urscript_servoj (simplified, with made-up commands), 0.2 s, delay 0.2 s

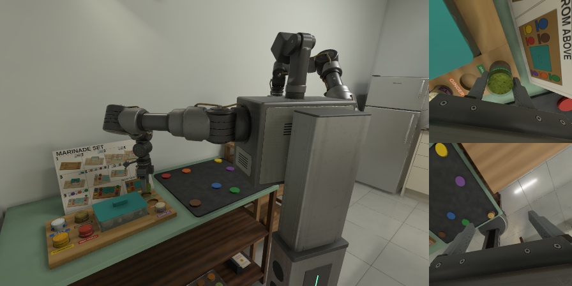R joints 133 25 -129 88 -74 39 145, 561 -280 1178, 0 0 -100, 0 -100 0, 110. L joints 90 60 -116 89 -64 1 14, 481 503 847, 0 0 -100, 97 -26 0, 48. Torso joints 765. Base. Camera -565 490 1402, 90 -31 -30, -31 -95 3
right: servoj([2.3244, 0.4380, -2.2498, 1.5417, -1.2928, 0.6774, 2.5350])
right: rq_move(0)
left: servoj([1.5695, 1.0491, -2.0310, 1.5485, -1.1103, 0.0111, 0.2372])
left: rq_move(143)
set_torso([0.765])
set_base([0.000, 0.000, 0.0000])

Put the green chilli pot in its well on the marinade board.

left: servoj([1.5281, 1.0351, -2.0326, 1.5156, -1.0726, 0.0061, 0.2225])
left: rq_move(170)
set_base([0.000, 0.000, 0.0002])
